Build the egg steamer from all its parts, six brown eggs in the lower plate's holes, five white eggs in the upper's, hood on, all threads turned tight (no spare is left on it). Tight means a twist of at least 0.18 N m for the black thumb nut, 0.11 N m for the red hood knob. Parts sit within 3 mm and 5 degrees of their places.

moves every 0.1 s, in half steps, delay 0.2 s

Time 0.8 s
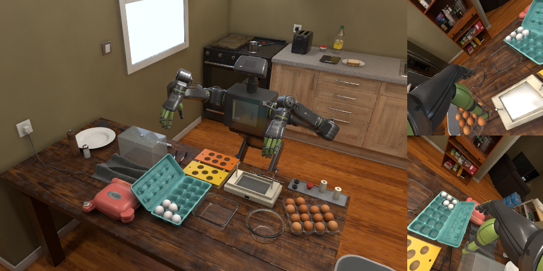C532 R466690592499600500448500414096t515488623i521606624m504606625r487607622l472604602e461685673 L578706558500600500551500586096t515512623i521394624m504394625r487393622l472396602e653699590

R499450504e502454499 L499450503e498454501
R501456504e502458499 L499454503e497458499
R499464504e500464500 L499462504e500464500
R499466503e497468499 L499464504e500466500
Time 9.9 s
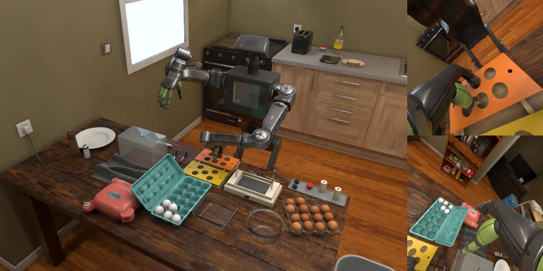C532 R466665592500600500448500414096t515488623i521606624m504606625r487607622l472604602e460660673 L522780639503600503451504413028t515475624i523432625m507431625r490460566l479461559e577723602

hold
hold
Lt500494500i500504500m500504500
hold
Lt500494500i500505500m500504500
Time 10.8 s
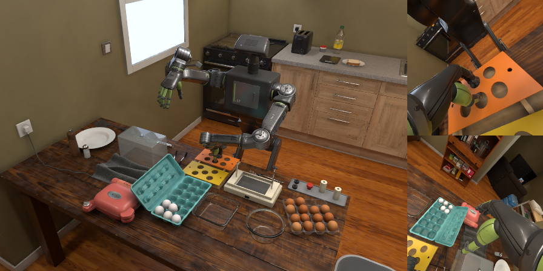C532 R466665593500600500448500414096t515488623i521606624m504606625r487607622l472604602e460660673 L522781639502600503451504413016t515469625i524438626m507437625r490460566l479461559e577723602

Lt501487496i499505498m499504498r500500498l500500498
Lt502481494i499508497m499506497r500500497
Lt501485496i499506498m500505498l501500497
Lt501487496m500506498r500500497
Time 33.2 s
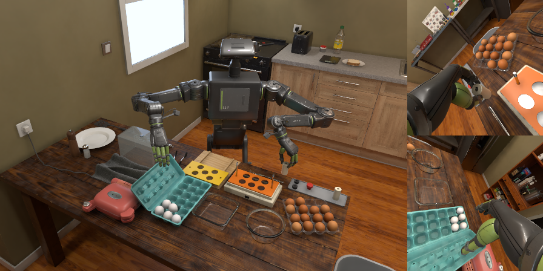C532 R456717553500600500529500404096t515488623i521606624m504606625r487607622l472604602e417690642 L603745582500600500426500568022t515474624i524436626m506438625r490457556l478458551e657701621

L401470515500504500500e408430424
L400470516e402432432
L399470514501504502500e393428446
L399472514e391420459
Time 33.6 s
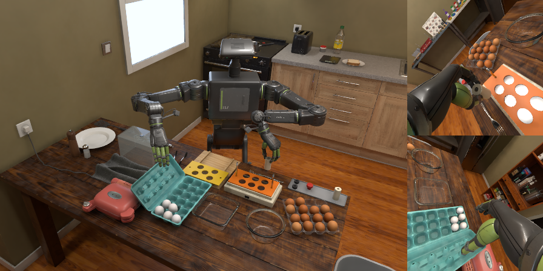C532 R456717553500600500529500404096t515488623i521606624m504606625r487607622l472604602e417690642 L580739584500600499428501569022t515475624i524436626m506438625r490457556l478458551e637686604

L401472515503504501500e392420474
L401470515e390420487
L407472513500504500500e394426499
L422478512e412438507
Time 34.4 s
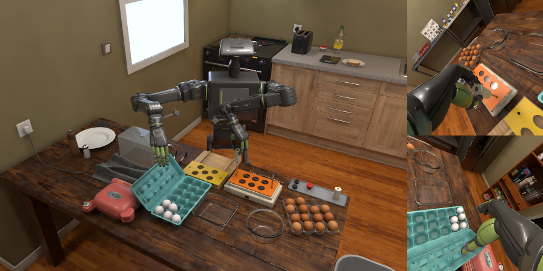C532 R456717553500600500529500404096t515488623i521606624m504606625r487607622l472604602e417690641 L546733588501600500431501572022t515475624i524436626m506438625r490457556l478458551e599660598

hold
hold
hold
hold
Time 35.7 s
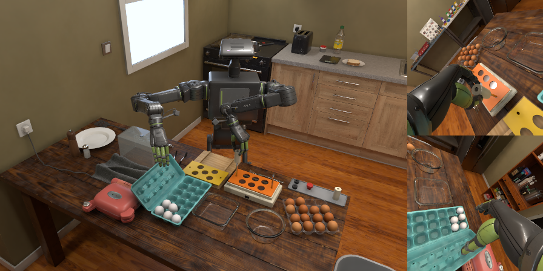C532 R456717553500600500529500404096t515488623i521606624m504606625r487607622l472604602e417690642 L547734588499600499431500572022t515475624i523436626m506438625r490457556l478458551e601661598

L503516503
L501514502
L501508502
hold
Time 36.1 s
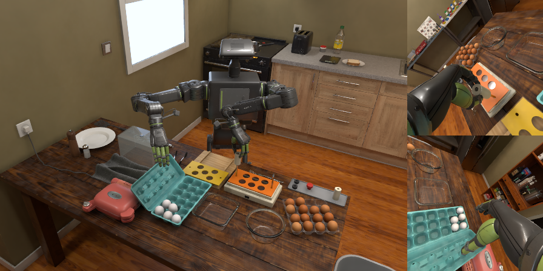C532 R456717553500600500529500404096t515488623i521606624m504606625r487607622l472604602e417690642 L547737587497600498431499572022t515475624i523436626m506438625r490457556l478458551e601663598

hold
hold
L503500503498500501500
L503504503
L503508503
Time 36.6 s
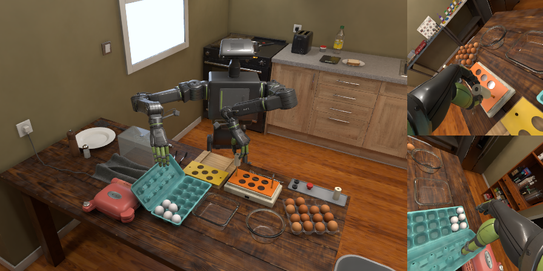C532 R456717553500600500529500404096t515488623i521606624m504606625r487607622l472604602e417690642 L547738587497600498431500572022t515475624i523436626m506438625r490457556l478458551e600663597

L503508501
hold
hold
L501498504
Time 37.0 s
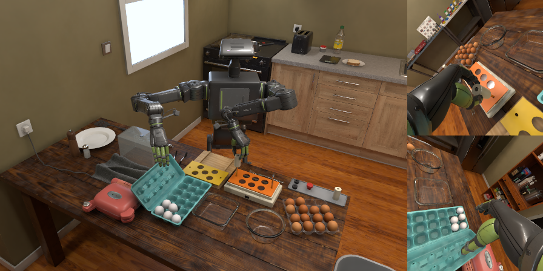C532 R456717553500600500529500404096t515488623i521606624m504606625r487607622l472604602e417690642 L547740587497600498431500572022t515475624i523436626m506438625r490457556l478458551e600664597

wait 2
Lt501483495m500503499
L503504501
L503512501
L501522502
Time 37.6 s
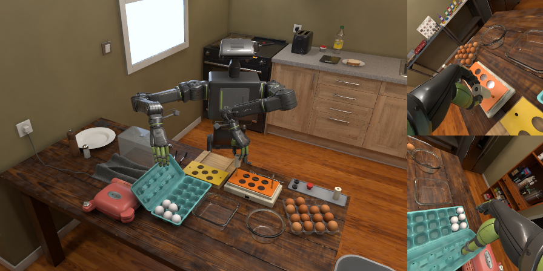C532 R456717553500600500529500404096t515488623i521606624m504606625r487607622l472604602e417690642 L547740587497600498431500572022t514474624i523436626m506438625r490457556l478458551e600664597

L501530502
L503534501
L503536501
L501536502
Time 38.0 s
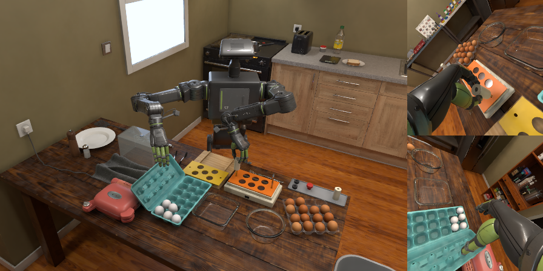C532 R456717553500600500529500404096t515488623i521606624m504606625r487607622l472604602e417690642 L547747587497600498431500572022t514474624i523436626m506438625r490457556l478458551e599669596

L503538501e486522496
L503530501t504484496m500504499e489516498
L501520502e493512498
L501510504
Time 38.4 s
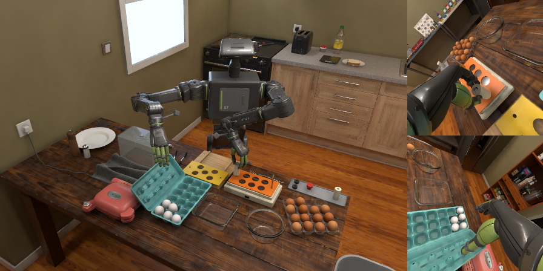C532 R456717553500600500529500404096t515488623i521606624m504606625r487607622l472604602e417690642 L547755587497600498431500572022t514474624i523436626m506438625r490457556l478458551e597673595

L503502503
hold
hold
hold
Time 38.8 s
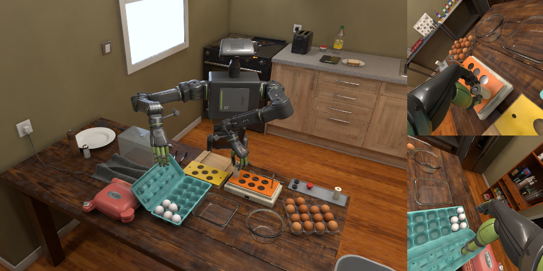C532 R456717553500600500529500404096t515488623i521606624m504606625r487607622l472604602e417690642 L547756587497600498431500572022t515474624i523436626m506438625r490457556l478458551e597674595

Lt501491498i499507498m500502499
Lt499500500i500501500m500501500
Lt500502500i500498500m500498500
Lt500504500i500496500m500495500
Lt501509500i500487500m500486500r500501502l500501501
Lt501510500i500488499m500487500r500503503l500500503
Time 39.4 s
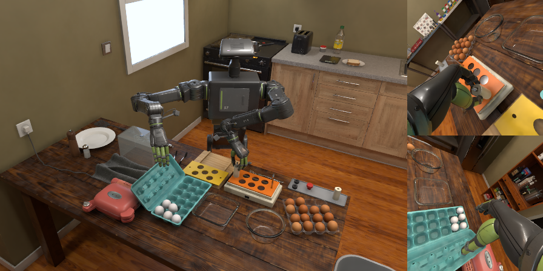C532 R456717553500600500529500404096t515488623i521606624m504606625r487607622l472604602e417690642 L547756587497600498431500572026t514477624i523434626m506437626r490457556l478458551e597674595

Lt500504500i500492499r500502506l500501504
Lm500497500r500501504l501503504
Lt500498500r500500503l501502505
Li500501500r500500502
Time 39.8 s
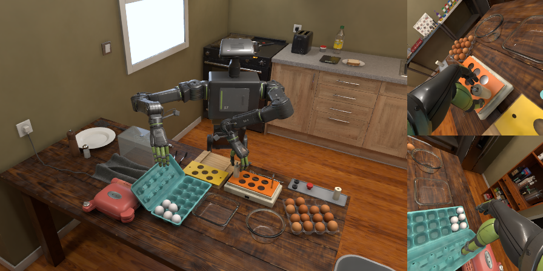C532 R456717553500600500529500404096t515488623i521606624m504606625r487607622l472604602e417690642 L547756587497600498431500572046t515485624i523423625m506423625r490460560l478459554e597674595

Lr500500502
Lr500500502l500500502
L501496502r500500502
L501494502r500500502
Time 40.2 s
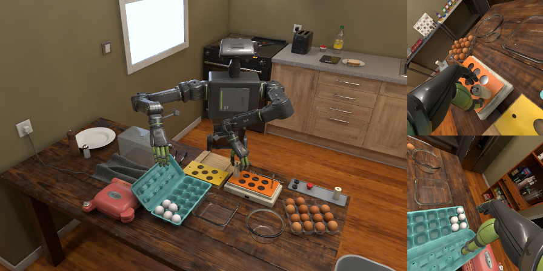C532 R456717553500600500529500404096t515488623i521606624m504606625r487607622l472604602e417690642 L547756587497600498431500572044t515483624i523424625m506423626r490460564l479461559e597674595

L503488501r500500502
L503480501
L504460501
L505434502
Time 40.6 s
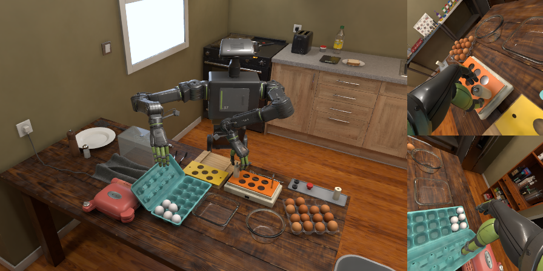C532 R456717553500600500529500404096t515488623i521606624m504606625r487607622l472604602e417690642 L547754587497600498431500572044t515483624i523424625m506423626r490460566l478461560e597673595

L521422499
L546422493e558446516
L573444485502502499500e579456519
L593476483e594478520
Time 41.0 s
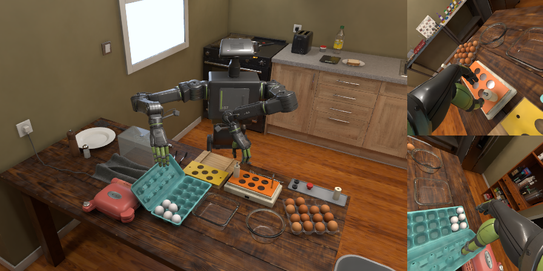C532 R455717553500600500529500404096t515488623i521606624m504606625r487607622l472604602e417690642 L551739586497600497431500572044t515483624i523424625m506423626r490460566l478461560e605663598

L604502481e599498523
L604516481e598508527
L602520482e594512533
L600520482499502498500e592512538
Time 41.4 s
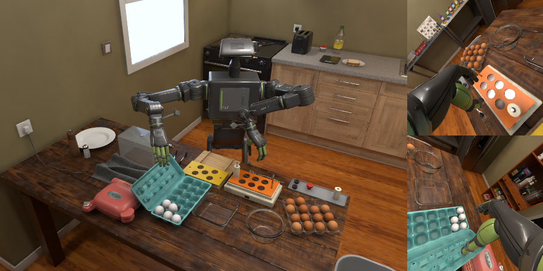C532 R456717553500600500529500404096t515488623i521606624m504606625r487607622l472604602e417690642 L573738582497600498431499573044t515483624i523424625m506423626r490460566l478461560e627661603

L601518480e590516545
L603518479e590516553
L604520481e582518559
L602520482500502500500e579530564
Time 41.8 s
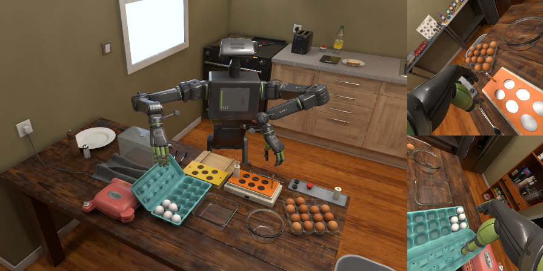C532 R456717553500600500529500404096t515488623i521606624m504606625r487607622l472604602e417690642 L594742578498600499432500573044t515483624i523424625m506423626r490460566l478461560e646664613

L602520482e576546567
L601520480e571550571
L603520479499500498500e558546569
L602520482
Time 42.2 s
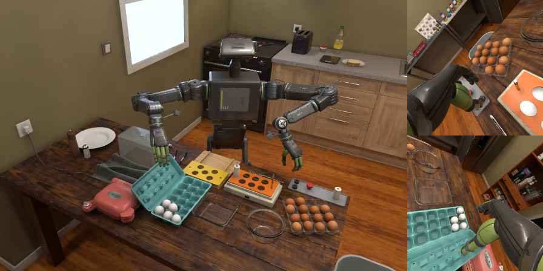C532 R456717553500600500529500404096t515488623i521606624m504606625r487607622l472604602e417690642 L616747573498600499433499574044t515483624i523424625m506423626r490460566l478461560e663673628

L601518480
L601518480500502500500
L601518480
L599520481499500498500
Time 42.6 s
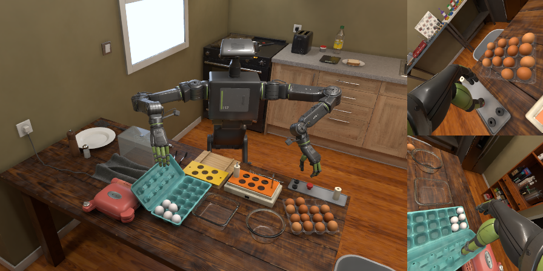C532 R456717553500600500529500404096t515488623i521606624m504606625r487607622l472604602e417690642 L639752569498600500433499575044t515483624i523424625m506423626r490460566l478461560e672679642

L599520481499500498500
L599518481
L595520482
L581526485499502498500
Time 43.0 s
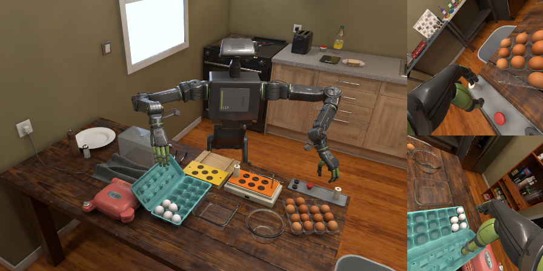C532 R456717553500600500529500404096t515488623i521606624m504606625r487607622l472604602e417690642 L661757565499600500434499575044t515483624i523424625m506423626r490460566l478461560e675683650

L556528489
L527528497
L506520500
hold
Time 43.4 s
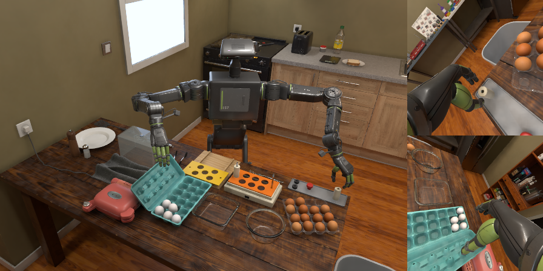C532 R456717553500600500529500404096t515488623i521606624m504606625r487607622l472604602e417690642 L674763562500600500435499576044t515483624i523424625m506423626r490460566l478461560e675684650

hold
hold
L499498503
hold
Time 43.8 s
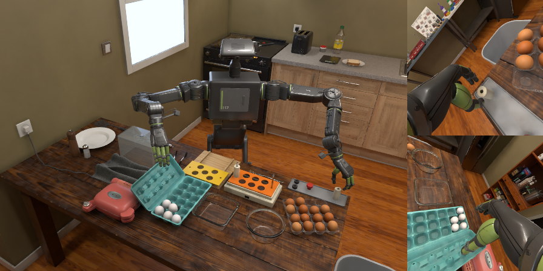C532 R456717553500600500529500404096t515488623i521606624m504606625r487607622l472604602e417690642 L673764562500600500434500576044t515483624i523424625m506423626r490460566l478461560e675685649

L499506503
L499514503500498500500
L499522503
L499526503
L499524503
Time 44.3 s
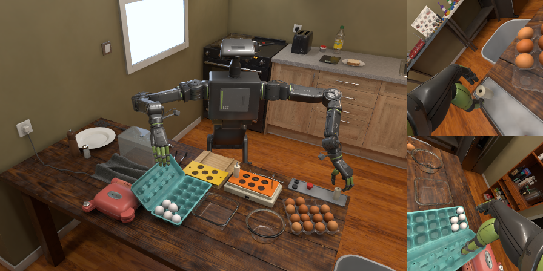C532 R456717553500600500529500404096t515488623i521606624m504606625r487607622l472604602e417690642 L673767562500600500434500575044t515483624i523424625m506423626r490460566l478461560e675685648

L499518503
L499508503
hold
hold
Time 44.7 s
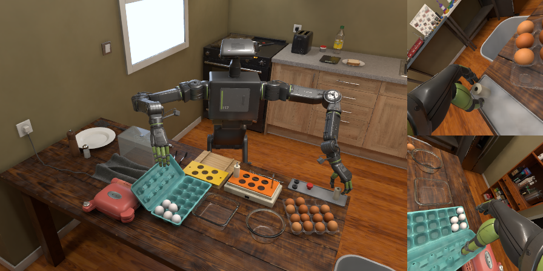C532 R456717553500600500529500404096t515488623i521606624m504606625r487607622l472604602e417690642 L673772562500600500434500575044t515483624i523424625m506423626r490460566l478461560e674686646

hold
hold
hold
L498498501
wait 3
Lt500495500i501504500m500505500
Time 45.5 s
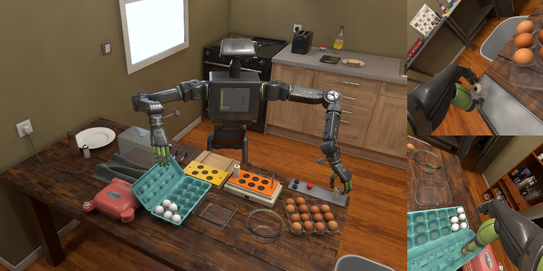C532 R456717553500600500529500404096t515488623i521606624m504606625r487607622l472604602e417690642 L673772562500600500434500575044t515483624i523424625m506423626r490460566l478461560e674686646

hold
Lt500495500i500504500m500506500
Lt500496500i500504500m500506500
Lt500496500i500504500m500506500
Lt500496500i500504500m500506500
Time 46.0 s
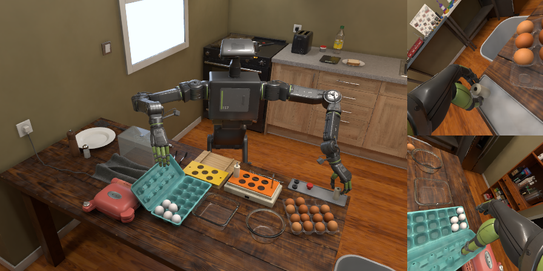C532 R456717553500600500529500404096t515488623i521606624m504606625r487607622l472604602e417690642 L673772562500600500434500575034t515478624i524429625m506430626r490460566l478461560e674686646

Lt500496500i500504500m500506500
Lt500496500i500504500m500506500
Lt500501500i500504500m500501499
Li500502500
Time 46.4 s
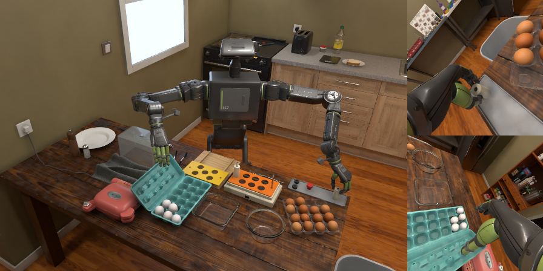C532 R456717553500600500529500404096t515488623i521606624m504606625r487607622l472604602e417690642 L673772562500600500434500575025t515475625i524433625m506436626r490460566l478461560e674686646

Lt500492498m500504498r500500499l500500499
Lt501484496i499504499m500508498r500500497l501500497
hold
Lt501487497r500500497
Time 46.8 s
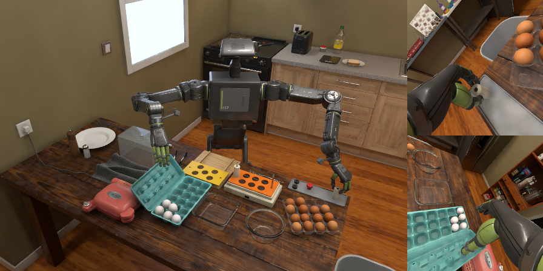C532 R456717553500600500529500404096t515488623i521606624m504606625r487607622l472604602e417690642 L673772562500600500434500575024t515474624i524434625m506437625r490460565l478461559e674686646

Lm500507497r500500497l501499497
Li499505498
Lt501487497r500500497
Lt501486497m500507497r500500497l500500498
Ll500500498
